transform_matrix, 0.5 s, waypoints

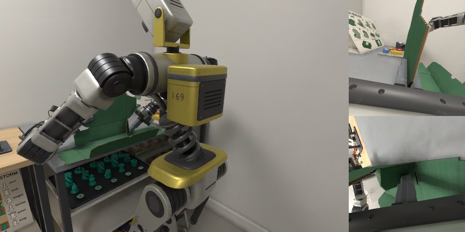R 432 -103 831, 19 75 -64, -2 -65 -76, 0. L 475 101 923, -3 -99 11, -100 3 -5, 2. Base. Camera -428 494 1217, 65 -71 -29, -73 -68 3
right matrix: 0.981 -0.019 0.194 0.432 -0.160 -0.646 0.747 -0.103 0.111 -0.763 -0.636 0.831; gripper: 0.000
left matrix: -0.050 -0.998 -0.033 0.475 0.114 0.027 -0.993 0.101 0.992 -0.053 0.113 0.923; gripper: 0.002
base: 0.000 0.000 0.000

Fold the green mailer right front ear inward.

right matrix: 0.999 -0.024 0.038 0.327 -0.043 -0.753 0.656 -0.200 0.013 -0.657 -0.753 0.834
left matrix: -0.051 -0.998 -0.034 0.475 0.089 0.030 -0.996 0.100 0.995 -0.054 0.087 0.921; gripper: 0.000
